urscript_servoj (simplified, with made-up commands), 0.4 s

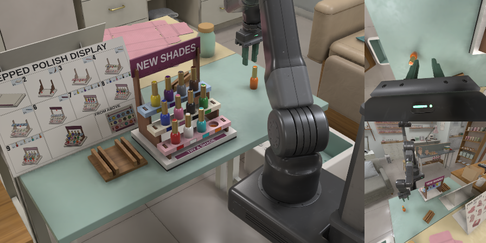R joints 32 49 69 0 62 -26, 525 -368 150, 0 1 -100, 12 99 1, 33. Torso joints 539. Base. Camera -408 765 921, 62 -53 -58, -67 -74 -3
servoj([0.5612, 0.8592, 1.1965, 0.0051, 1.0883, -0.4469])
rq_move(178)
set_torso([0.539])
set_base([0.000, 0.000, 0.0000])

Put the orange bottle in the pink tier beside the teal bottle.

servoj([0.6192, 0.9851, 1.0384, 0.0021, 1.1145, -0.5026])
